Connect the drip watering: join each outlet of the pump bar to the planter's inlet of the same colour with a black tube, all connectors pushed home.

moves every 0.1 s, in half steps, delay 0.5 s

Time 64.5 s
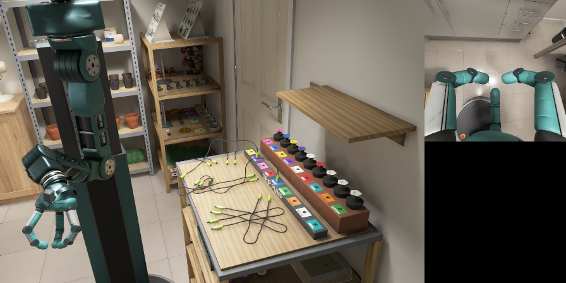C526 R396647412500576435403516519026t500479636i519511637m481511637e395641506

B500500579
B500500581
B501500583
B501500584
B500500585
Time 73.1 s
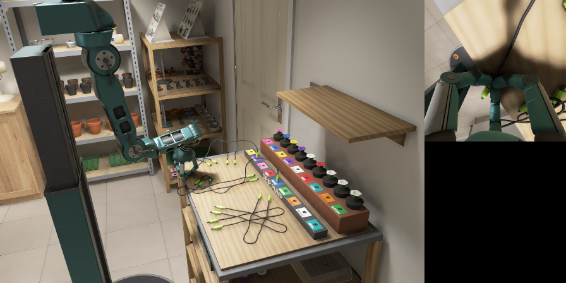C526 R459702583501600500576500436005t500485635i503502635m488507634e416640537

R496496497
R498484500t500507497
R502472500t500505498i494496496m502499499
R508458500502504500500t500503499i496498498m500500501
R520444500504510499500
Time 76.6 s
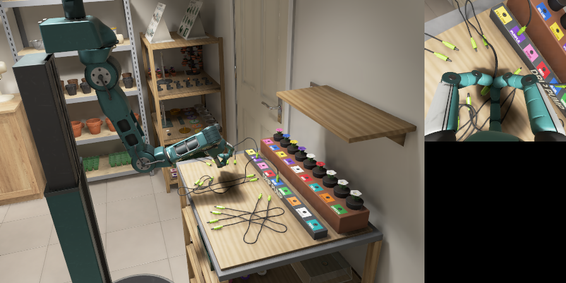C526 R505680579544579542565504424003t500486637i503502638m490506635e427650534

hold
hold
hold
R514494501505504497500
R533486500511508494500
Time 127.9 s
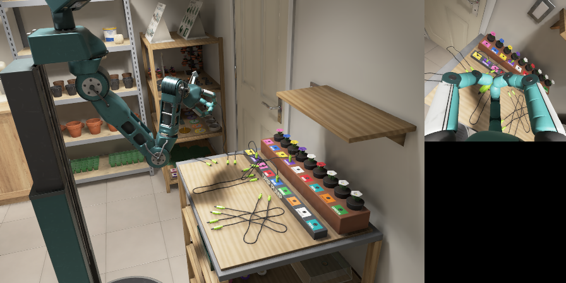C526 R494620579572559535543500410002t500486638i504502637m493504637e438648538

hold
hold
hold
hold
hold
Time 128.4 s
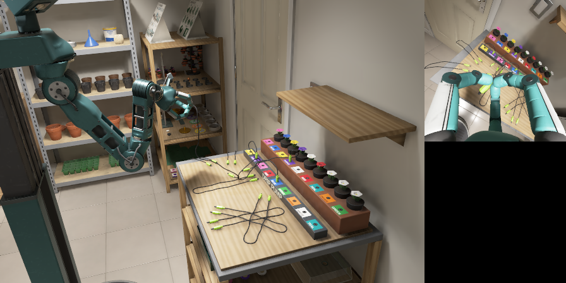C526 R470619572573559535543500410002t500486638i504502637m493504637e417648532

hold
hold
R504482501502496498500
R504458503506492493500
R506426501511488488500
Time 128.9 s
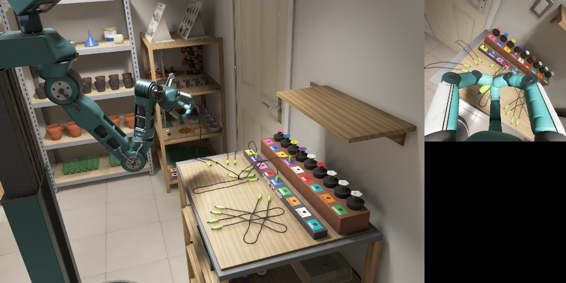C526 R472619572573559535543500410002t500486638i504502637m493504637e418648532

R506400501513484484500
R506386499512480482500
R506382499510478482500
R502384498509478484500
R498392498509480486500
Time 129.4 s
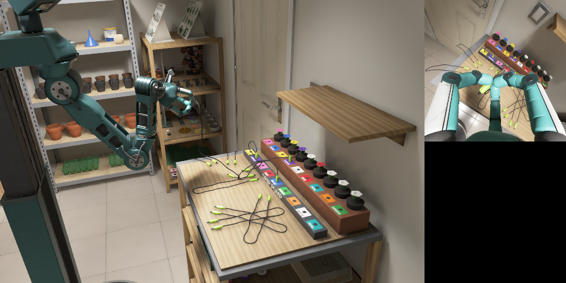C526 R472613573573555540547501412002t500486638i504502637m493504637e421646531

R497418495506484489500
R496446497504490493500
R498472500503494496500
R500492502500498498500
hold
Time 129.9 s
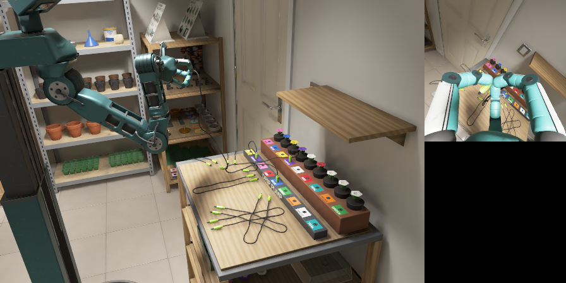C526 R473582573571539558563501422002t500486638i504502637m493504637e442627527

Rt500506495i493496494m509495494
Rt500505496i495497496m506496496
R500500498
hold
hold
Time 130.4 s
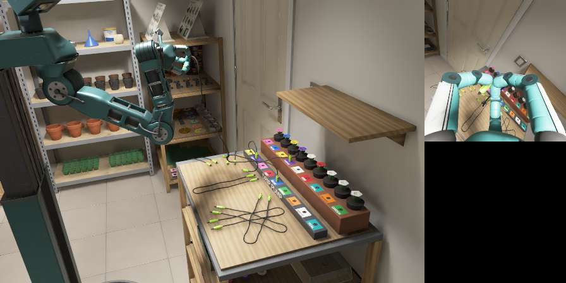C526 R473571573569534564568500427002t500486638i504502637m493504637e449617523

hold
hold
hold
hold
R500498498
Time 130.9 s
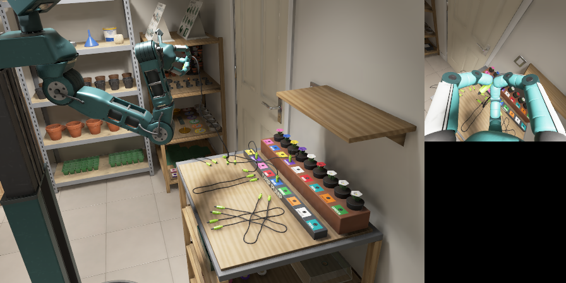C526 R473571573569534564568500427002t500486638i504502637m493504637e449617523

R503490486500502500500
R504482468500506498500
R506468440500510498500
R508456418500514498500
R508450408500516500500
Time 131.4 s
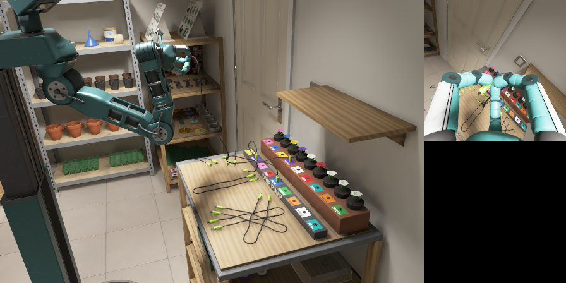C526 R473571573569534564568500427002t500486638i504502637m493504637e449617523

R506452411500516502500
R503462433500514502500
R502476460500510500500
R501490484
hold
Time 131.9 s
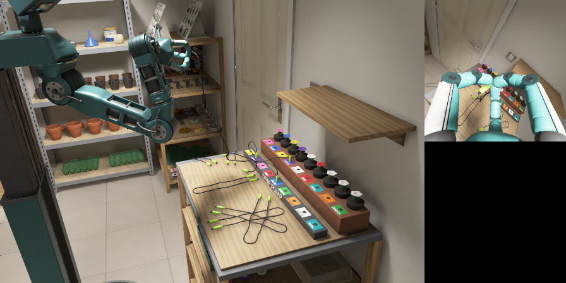C526 R475563558574533558562499421002t500486638i504502637m493504637e451611512

R500500500
hold
hold
hold
R500500502
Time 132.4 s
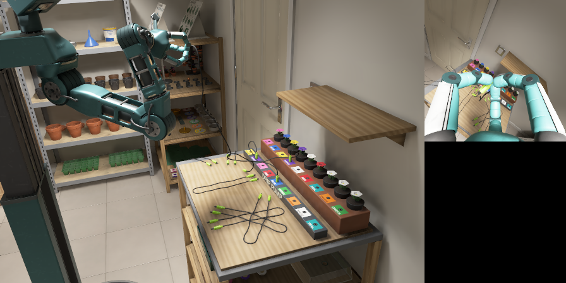C526 R476556545579534551554500416002t500486638i504502637m493504637e452601497

hold
hold
hold
hold
hold
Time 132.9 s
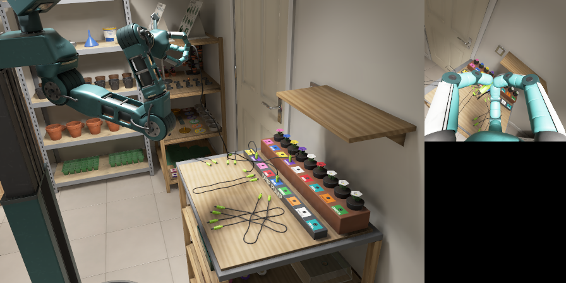C526 R476556545579534551554500416002t500486638i504502637m493504637e452601497

hold
hold
R497486493
R493468484
R487446473500498498500
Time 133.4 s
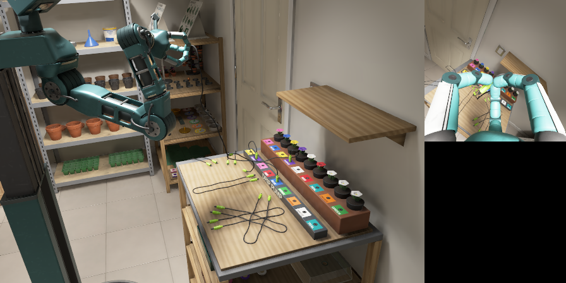C526 R476556545579534551554500416002t500486638i504502637m493504637e452601497

R481426462
R476418456500500500500
R473420460
R479438471i494497496
R489460483502502500500t500506496i493496495m508496495
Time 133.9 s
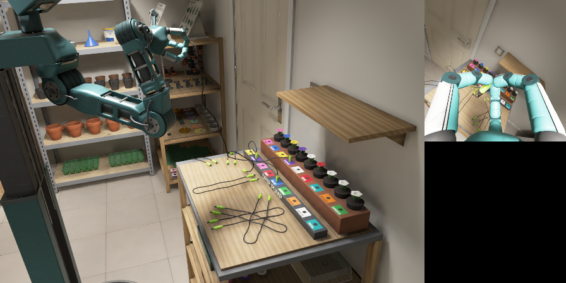C526 R475552543579534551555499416002t500486638i504502637m492504637e452598495

R495482493t500507495i492496494m509495494
R500496500500500500500i492495493m509495493
Rt500508494i491495492m510494492
Ri490494492m511494492
hold
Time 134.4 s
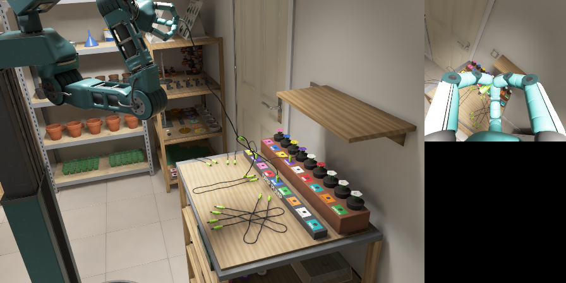C526 R469533533579534551555500416002t500486638i504502637m492504637e449577481

hold
hold
hold
hold
hold
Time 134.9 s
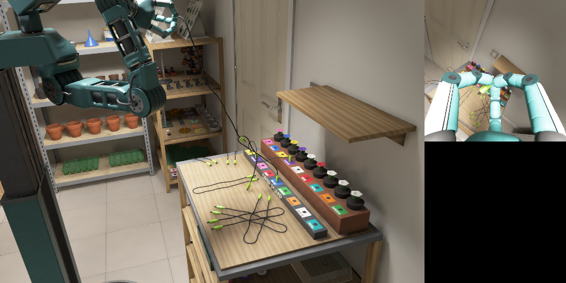C526 R469531533579534551555500416002t500486638i504502637m493504637e449575479

hold
hold
hold
hold
hold
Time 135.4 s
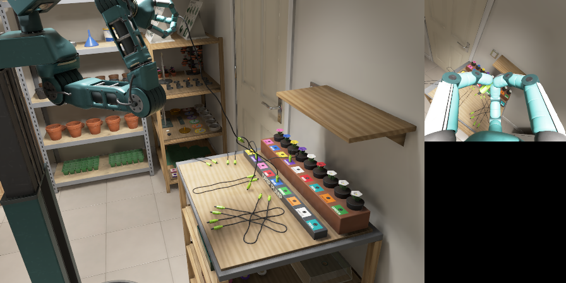C526 R469531533579534551555500416002t500486638i504502637m493504637e449575479

hold
R508498502
R520498502
R537500508502500498500
R551502510504500499500
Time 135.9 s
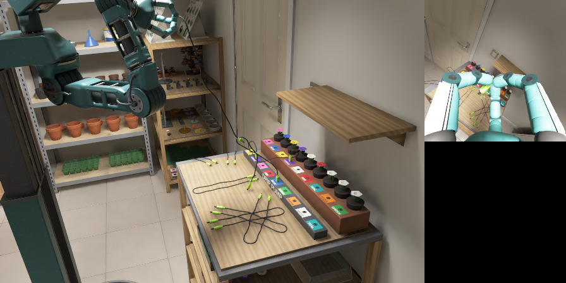C526 R469531533579534551555500416002t500486638i504502637m493504637e449575479

R558506514
R560512514i491495493m510494493
R560516516t500507495i492495494m509495494
R558518518t500505497i495497496m506496496
R551520519498502500500
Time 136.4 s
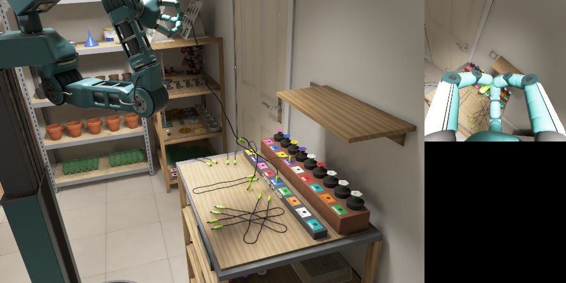C526 R475531534579533552555501416002t500486638i504502637m493504637e450576482

R547522520
R534518515498500502500
R520512510
R509506504498500500500
hold
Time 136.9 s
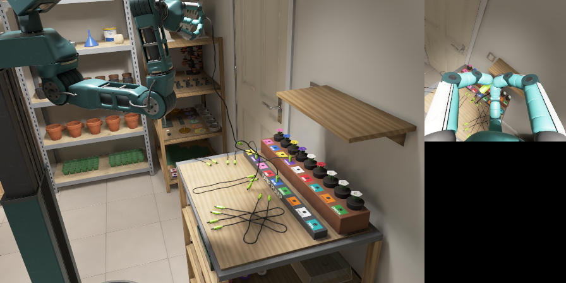C526 R491535538579533552555501416002t500486638i504502637m492504637e455582492

hold
hold
hold
hold
hold
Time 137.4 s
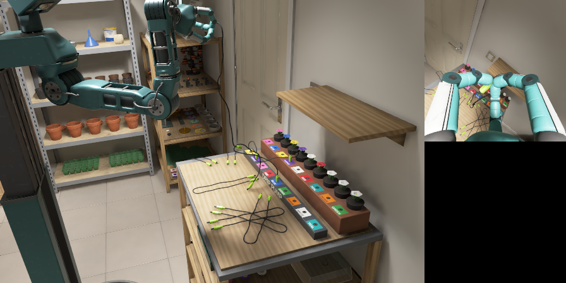C526 R498539541579534551555500416002t500486638i504502637m492504638e456585498

hold
hold
hold
hold
hold
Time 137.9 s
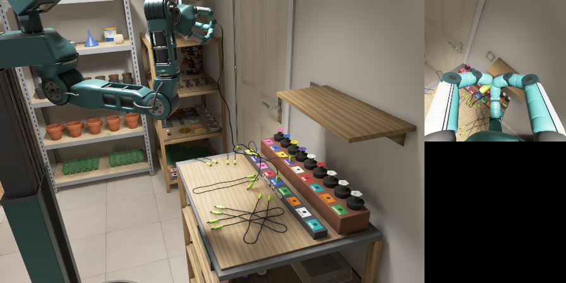C526 R498539541579534551555500416002t500486638i504502637m492504638e456585498

hold
hold
R496508501
R491518502500498500500
R483534505500494500500
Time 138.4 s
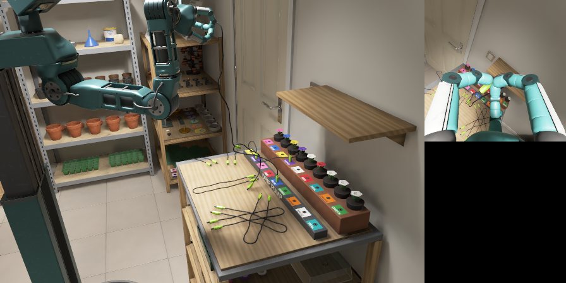C526 R498539541579534551555500416002t500486638i504502637m492504638e456585498

R476546505500492500500
R470554506500490500500
R466556507500490500500
R464556509500490500500
R461554510500490500500
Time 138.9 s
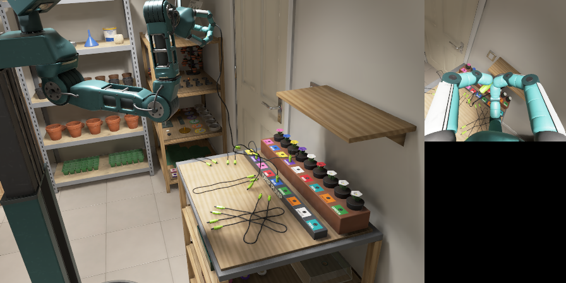C526 R496542541578534552555500417002t500486638i504502637m492504638e456587498

R459554510500490500500t500505496i494497496
R459554510500490502500
R457552510500490502500
R457550512500490500500i494496495m507496495
R455548511500490500500i495497496m507496496
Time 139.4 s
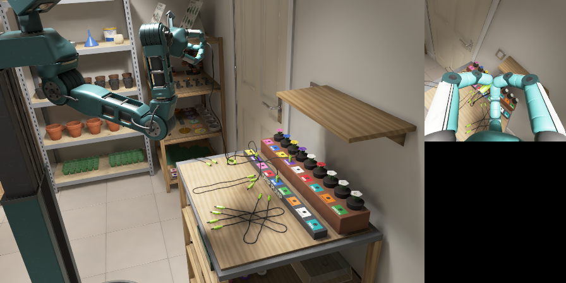C526 R487557544574533559562500422002t500486638i504502637m492504638e452601497

R455546511500490502500
R455542511500492502500
R459538510500492502500
R468528508
R480518506498496500500
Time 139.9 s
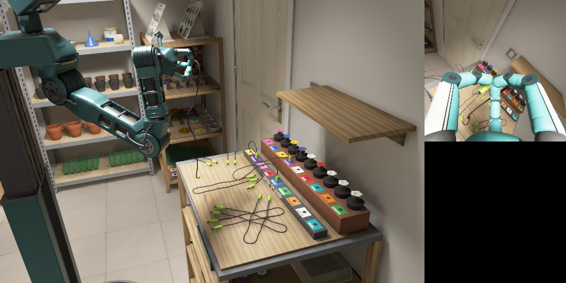C526 R475571547568533565569500428002t500486638i504502637m492504638e445616498

R489510504
R498504502500498500500
hold
hold
R500498500
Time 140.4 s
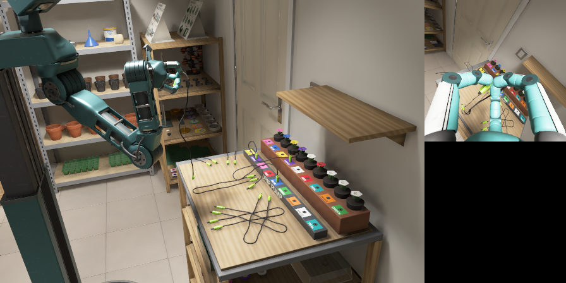C526 R465581549564534569573500432002t500486638i504502637m492504638e438627498

hold
hold
hold
hold
hold
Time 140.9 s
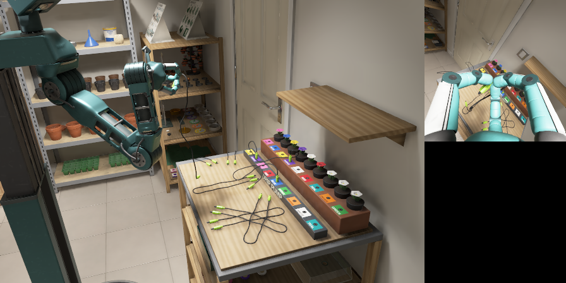C526 R464581550563534570574500433002t500486638i504502637m492504638e437628499

hold
hold
hold
hold
hold
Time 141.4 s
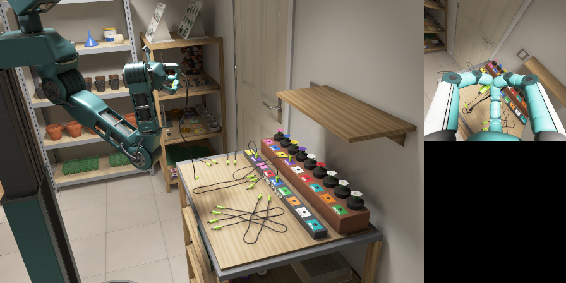C526 R464581550563534570574500433002t500486638i504502637m492504638e438628499

hold
hold
hold
hold
hold
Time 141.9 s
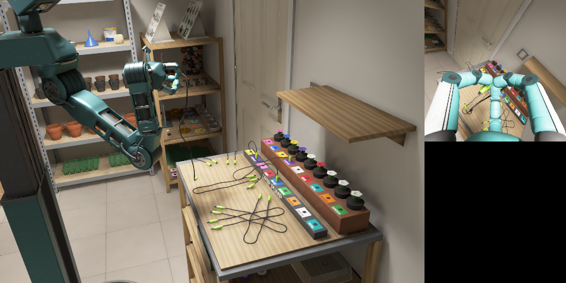C526 R464581550563534570574500433002t500486638i504502637m492504638e438628499

hold
hold
hold
R504500509
R511500518
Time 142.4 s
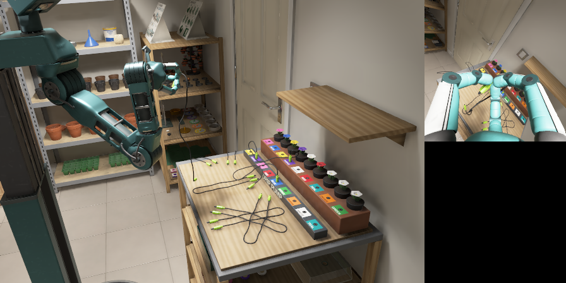C526 R464581550563534570574500433002t500486638i504502637m492504638e438628499

R518500534
R523498548
R526500554
R525504556
R521514549500502502500
